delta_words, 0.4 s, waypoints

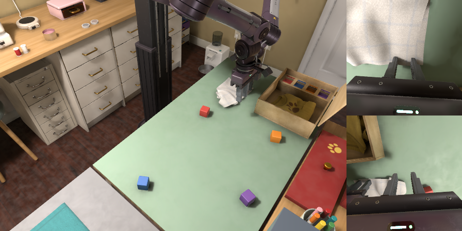R 264 648 732, 8 99 -7, -67 0 -74, 30. L 338 744 886, 5 100 -4, 67 0 74, 30. Base. Camera 759, -1 72 70, 100 1 0

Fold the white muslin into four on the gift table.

R right 0 L right 1 down 2 tipaway 0 close 10 B500500500
